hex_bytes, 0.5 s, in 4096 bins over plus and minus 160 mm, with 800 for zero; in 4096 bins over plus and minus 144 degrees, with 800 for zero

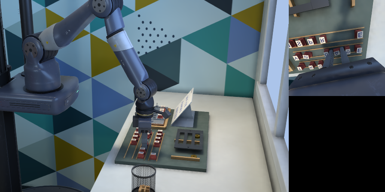R 12 748 1443, 0 100 0, -1 0 -100, 23. Base. Camera 785, 1 36 93, 100 -2 0

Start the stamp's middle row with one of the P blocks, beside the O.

8037F8809800800800E57800800800
